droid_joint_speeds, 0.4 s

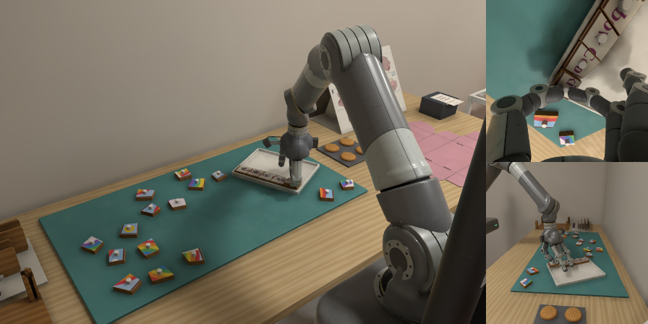R joints 12 43 -13 89 -2 53 -7, 643 -234 50, 6 -4 -100, 81 -59 7, 5, tips 0 -17 158, 30 95 176, 0 11 160, -30 107 171. Torso joints 769. Base. Camera -216 596 806, 70 -51 -51, -59 -81 0

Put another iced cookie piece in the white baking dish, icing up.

[0.00, 0.03, 0.01, 0.01, 0.02, -0.04, 0.01, 1.00, 0.000, 0.000, 0.000, 0.000, 0.000, 0.000, 0.000, 0.000, 0.000, 0.000, 0.000, 0.000, 0.000, 0.000, 0.000, 0.000]
